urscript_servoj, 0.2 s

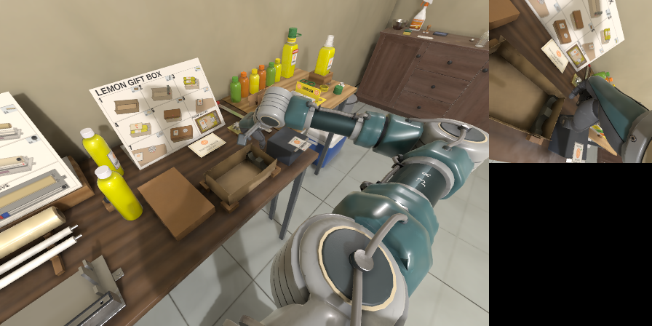R joints 99 113 -99 122 54 -63 24, 358 -531 129, -8 -32 -95, 97 -23 0, 27, tips 15 18 124, 15 76 125, 6 43 74, -10 40 66, -22 39 60. Torso joints 637. Base. Head -56 45. Camera 95 -73 561, 39 -58 -71, -83 -55 0
servoj([1.7242, 1.9660, -1.7356, 2.1232, 0.9503, -1.1082, 0.4128])
rq_move(183)
set_thumb([0.015, 0.018, 0.124])
set_index([0.015, 0.076, 0.125])
set_middle([0.006, 0.043, 0.074])
set_ring([-0.010, 0.040, 0.066])
set_little([-0.022, 0.039, 0.060])
set_torso([0.637])
set_base([0.000, 0.000, 0.0000])
set_head([-0.9834, 0.7898])

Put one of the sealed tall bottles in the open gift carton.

servoj([1.7533, 1.8723, -1.5823, 2.1514, 1.0671, -1.2966, 0.4438])
rq_move(182)
set_thumb([0.015, 0.017, 0.124])
set_index([0.015, 0.077, 0.125])
set_middle([0.006, 0.044, 0.073])
set_ring([-0.010, 0.040, 0.065])
set_little([-0.021, 0.039, 0.060])
set_base([0.000, 0.000, 0.0001])
set_head([-0.9809, 0.7900])
